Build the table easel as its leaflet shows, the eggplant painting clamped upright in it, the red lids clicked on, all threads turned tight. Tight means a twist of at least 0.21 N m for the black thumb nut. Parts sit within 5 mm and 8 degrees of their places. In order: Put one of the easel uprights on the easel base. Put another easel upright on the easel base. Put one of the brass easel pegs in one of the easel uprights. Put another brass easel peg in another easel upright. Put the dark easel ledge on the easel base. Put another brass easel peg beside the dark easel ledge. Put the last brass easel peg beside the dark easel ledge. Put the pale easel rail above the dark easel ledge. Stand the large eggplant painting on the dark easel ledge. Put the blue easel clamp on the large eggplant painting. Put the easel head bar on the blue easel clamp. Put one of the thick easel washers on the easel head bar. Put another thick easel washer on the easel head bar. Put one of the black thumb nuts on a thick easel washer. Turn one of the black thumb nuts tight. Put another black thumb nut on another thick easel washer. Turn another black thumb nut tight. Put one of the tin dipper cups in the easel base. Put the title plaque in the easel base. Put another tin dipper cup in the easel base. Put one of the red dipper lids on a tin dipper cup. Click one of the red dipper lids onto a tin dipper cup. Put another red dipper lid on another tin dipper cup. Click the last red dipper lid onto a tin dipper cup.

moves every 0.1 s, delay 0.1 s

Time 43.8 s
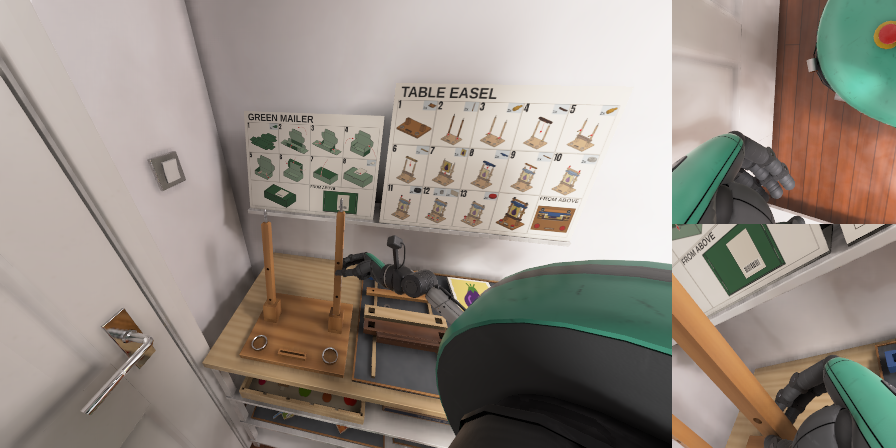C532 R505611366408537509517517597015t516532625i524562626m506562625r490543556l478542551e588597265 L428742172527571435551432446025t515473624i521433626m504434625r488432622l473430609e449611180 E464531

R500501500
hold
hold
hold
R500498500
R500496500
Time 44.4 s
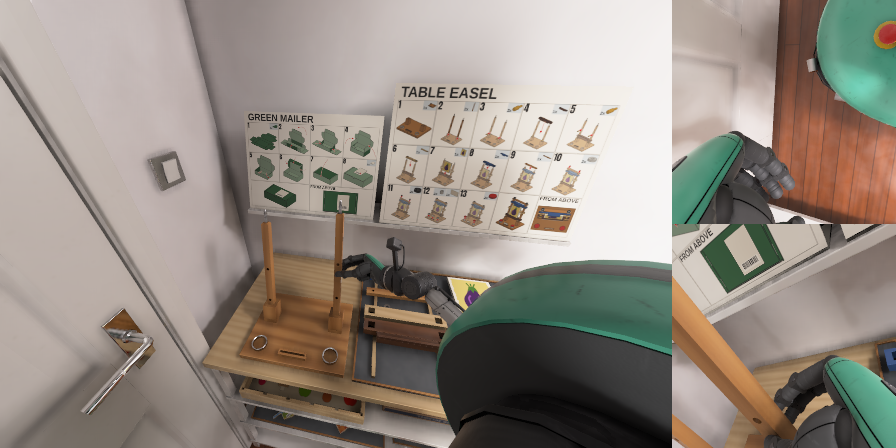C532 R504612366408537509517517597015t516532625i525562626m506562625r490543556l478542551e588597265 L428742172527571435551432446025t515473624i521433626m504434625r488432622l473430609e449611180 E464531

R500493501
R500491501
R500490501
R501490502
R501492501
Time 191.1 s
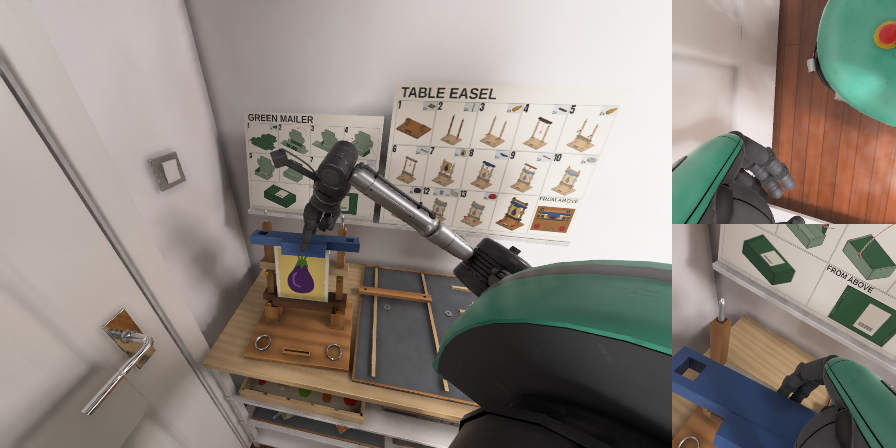C532 R481574361469593480505523597057t514511624i523582625m506583625r490543556l478542551e563567325 L428742172527571435551432446025t515473624i521433626m504434625r488432622l473430609e449611181 E464531

R496476536503504498500
R499485528503504498500
R500492519
R500498510502501499500
R500501505t495520497m501494499
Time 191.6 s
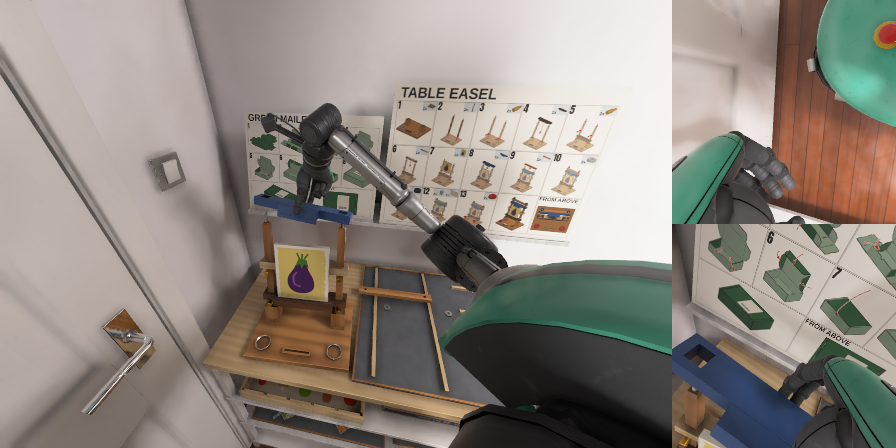C532 R479565376472595484512520597057t520510624i522582625m505580625r490543556l478542551e554562329 L428742172527571435551432446025t515473624i521433626m504434625r488432622l473430609e449611181 E464531

Rt493520497i501490499
hold
Rt492521497
hold
Rt491521497
R500500501501497500500
R500499502501495499500
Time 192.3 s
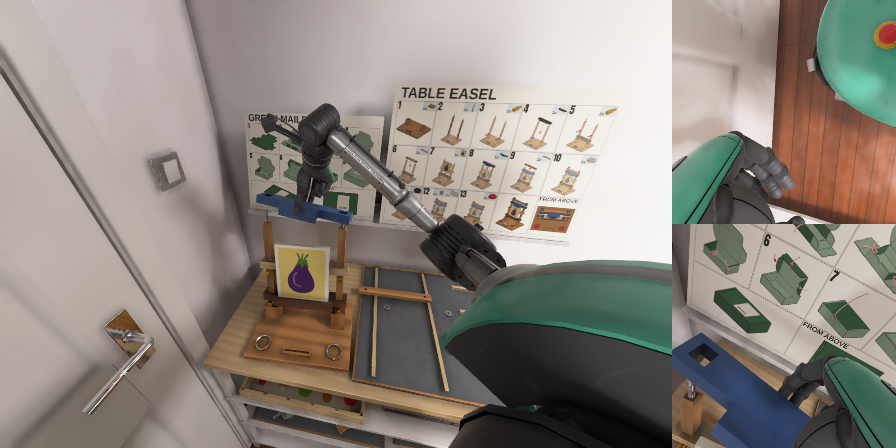C532 R479566377473595485512518598057t518509624i522582625m506580625r490543556l478542551e554562329 L428742172527571435551432446025t515473624i521433626m504434625r488432622l473430609e449611181 E464531

R500499502502492497500
R500499503503490496500t491521497i502490499
R500499503503489496500
R501498503502490497500t489521497
R501499502502492498500
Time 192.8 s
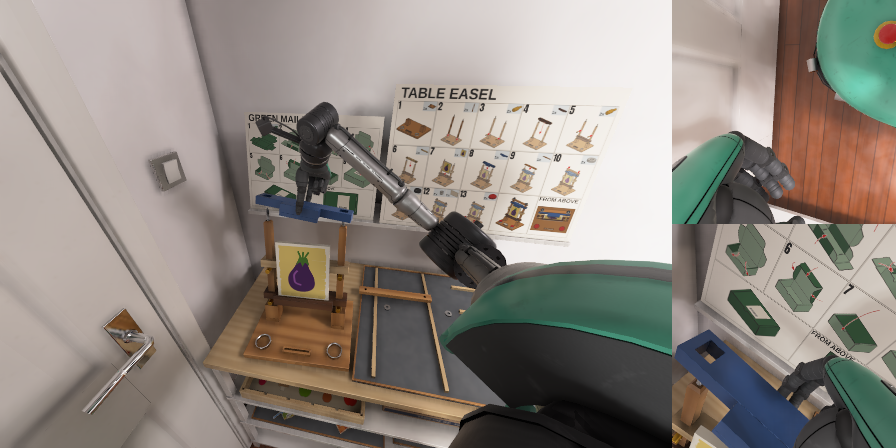C532 R479565377481597485499515599058t517508624i524582625m506580625r490543556l478542551e554561330 L428742172527571435551432446025t515473624i521433626m504434625r488432622l473430609e449611181 E464531

R501500502502494499500
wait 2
R501500501500498500500
hold
R501500503
R501500505500498499500
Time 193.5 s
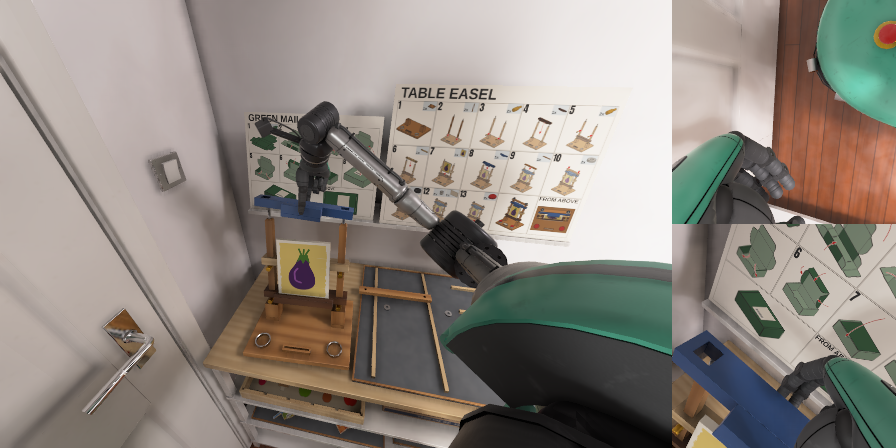C532 R479565377483597485495514599058t515508624i524582625m506580625r490543556l478542551e554560330 L428742172527571435551432446025t515473624i521433626m504434625r488432622l473430609e449611181 E464531

R500500508500498497500
R499501511499498496500
R499502511499498496500
R499504510499498496500
R500508506
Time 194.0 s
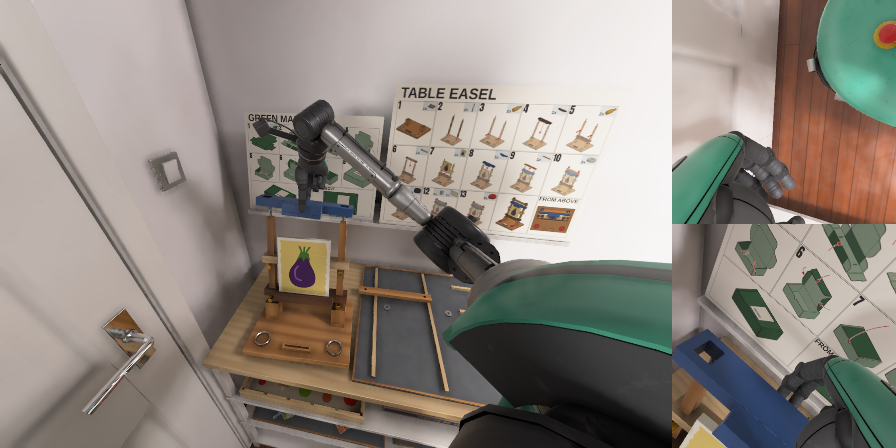C532 R478566381489598483495516599058t515508624i524582625m506580625r490543556l478542551e550558331 L428742172527571435551432446025t515473624i521433626m504434625r488432622l473430609e449611181 E464531

R500513502
R500516499
R500517498
R500516498t496522497m501495499
R500516498
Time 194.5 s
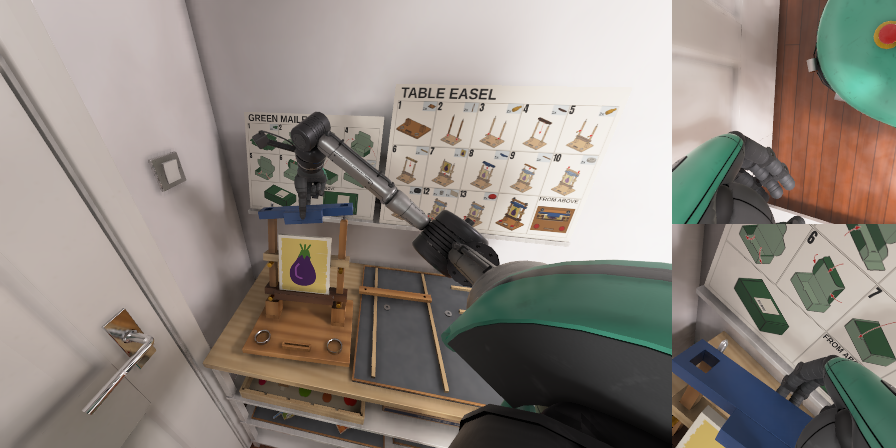C531 R478573381490598484495516599058t513508624i524582625m506580625r490543556l478542551e552562330 L428742172527572435551433446025t515473624i521433626m504434625r488432622l473430609e449611181 E464531

R500515498
R500515499
R501516499t498523498i499492500m500496500
R501517499
R501517499
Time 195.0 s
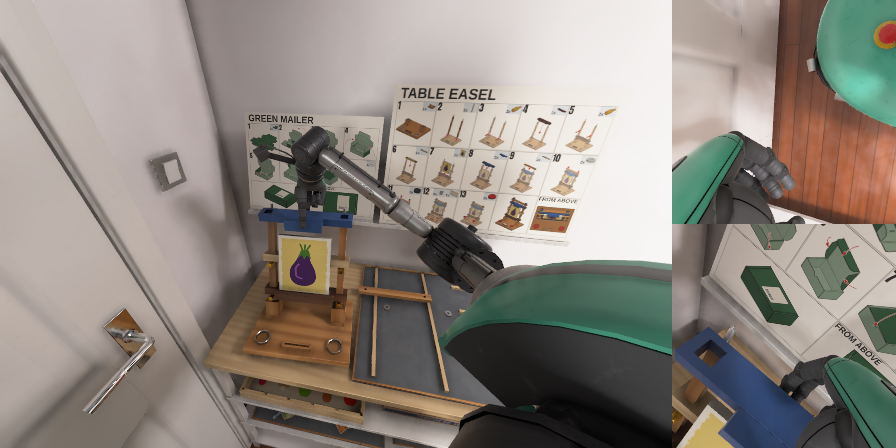C531 R478578380490598484495515599060t512507624i525583625m507580625r490543556l478542551e554565329 L428743172527572435551433446025t515473624i521433626m504434625r488432622l473430609e449611181 E464531

R501515500t500522497i499489499
R500517498t501520498m499496499e506503498
R500521498t504520498
R501523500
R501525502
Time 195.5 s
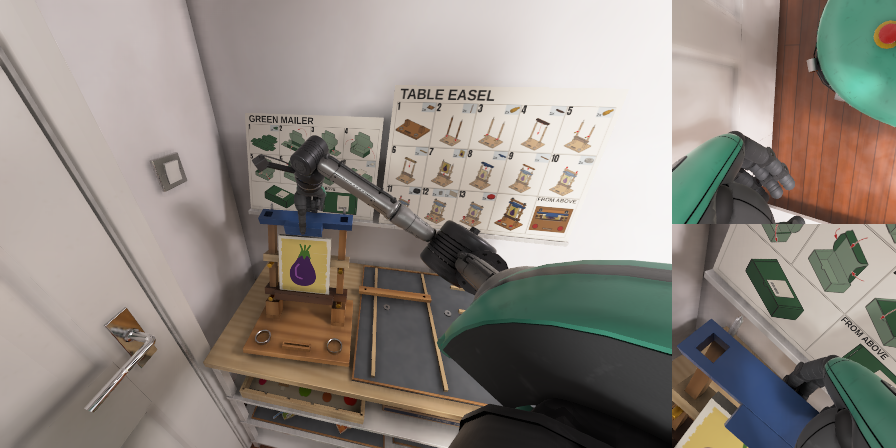C531 R477581379491599487495512599054t513509624i524582625m506574624r490542555l478542550e555565330 L428743173527572436551433446025t515473624i521433626m504434625r488432622l473430609e449611183 E464531

R501525503
hold
hold
hold
hold
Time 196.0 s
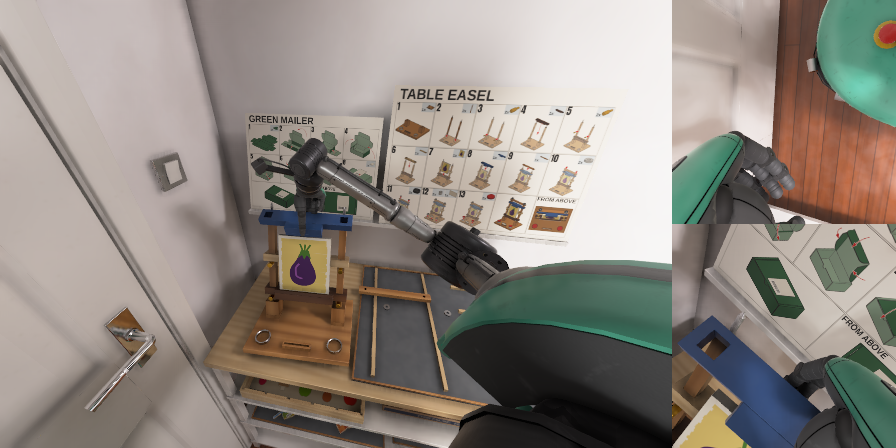C531 R478581379492599488495511599051t514511624i524581625m506573624r490542553l478542550e555565330 L428743173527572436551433446025t515473624i521433626m504434625r488432622l473430609e449611182 E464531

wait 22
R500521502
R500520502495499502500
R500518502
R501515502496499502500
R501513501
